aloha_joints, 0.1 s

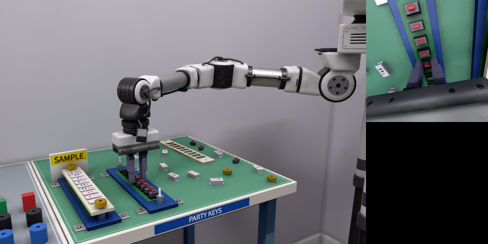R joints -13 95 -96 67 -83 87 -66, 687 458 850, 0 0 -100, 58 81 0, 19. Torso joints 582. Base. Camera 239 1177 1186, 39 -89 -22, -92 -40 -1
[-0.219, 1.660, -1.674, 1.164, -1.449, 1.513, -1.143, 0.17, 0.582, 0.000, 0.000, 0.000]

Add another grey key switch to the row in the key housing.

[-0.219, 1.654, -1.678, 1.162, -1.453, 1.507, -1.146, 0.10, 0.581, 0.000, 0.000, 0.000]
